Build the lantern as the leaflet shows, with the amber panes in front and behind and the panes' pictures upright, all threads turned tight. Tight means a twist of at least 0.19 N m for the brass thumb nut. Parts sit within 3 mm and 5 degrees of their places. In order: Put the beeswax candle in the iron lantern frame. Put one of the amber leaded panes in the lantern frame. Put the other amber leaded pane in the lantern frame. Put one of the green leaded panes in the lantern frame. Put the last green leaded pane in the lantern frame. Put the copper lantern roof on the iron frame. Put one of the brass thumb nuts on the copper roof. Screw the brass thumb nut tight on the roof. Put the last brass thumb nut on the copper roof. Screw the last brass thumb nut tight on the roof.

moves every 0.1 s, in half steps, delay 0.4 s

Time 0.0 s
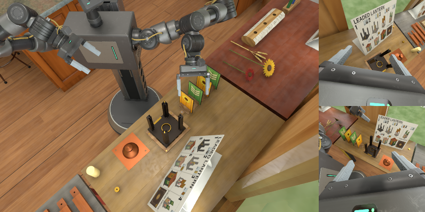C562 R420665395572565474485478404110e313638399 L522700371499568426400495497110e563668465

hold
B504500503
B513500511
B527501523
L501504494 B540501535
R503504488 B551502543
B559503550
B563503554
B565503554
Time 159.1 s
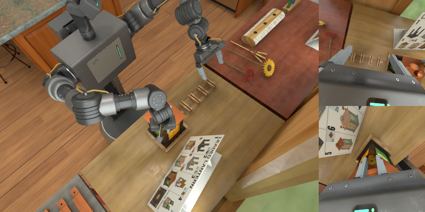C562 R488738343500600499400500502024e427654337 L548701403535588468429503430110e524637486

R498498500500620500500e498498500
R498498500500622500500e498500500
R498498502500622500500e500498502
R500498502500622500500
R500498502500616500500e499508496
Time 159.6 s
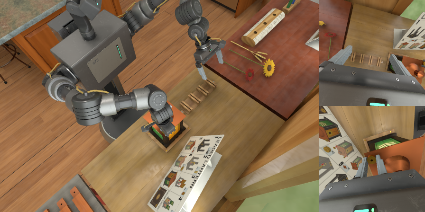C562 R488738343500600500444500583025e427654336 L548701403535588468429503430110e524637486

R500500502500578498500
R498500502500538500500
hold
hold
R500500502502502500511
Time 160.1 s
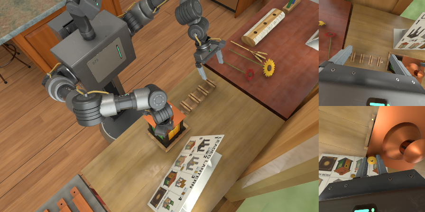C562 R488738343500600499536501593025e427655336 L548701403535588468429503430110e524637486

hold
hold
hold
hold
hold
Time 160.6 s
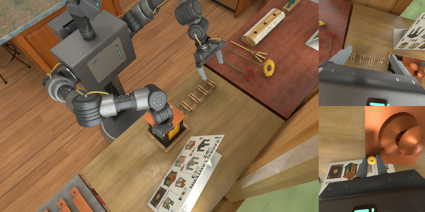C562 R488738343500600500550500586027e427656336 L548701403535588468429503430110e524637486

R500480500
R500458500e493468515
R500434500e487444530
R498420498498500498540e481438530
R497414485493500484540e456440504
R495416468488500471540e428448473
R488438446486500462540
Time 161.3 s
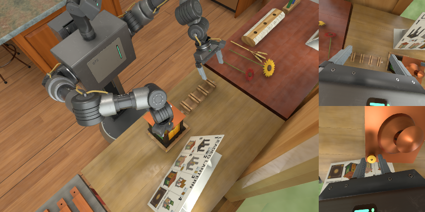C562 R488735343500600500551500586036e427654337 L548701403535588468429503430110e524637486

R483460430485500460540
R482482428486500464540
R486492437487500466530
R490500453490500473500
R493502466492500480500
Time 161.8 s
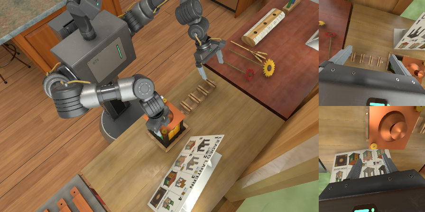C562 R487717338515599494551498586066e414641335 L548701403535588468429503430110e524637486

R495500478
R498500491
hold
hold
hold
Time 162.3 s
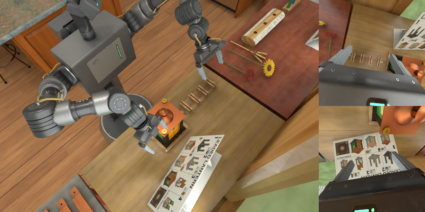C562 R483715325539591484550494587110e397643322 L548701403535588468429503430110e524637486

hold
hold
hold
hold
hold
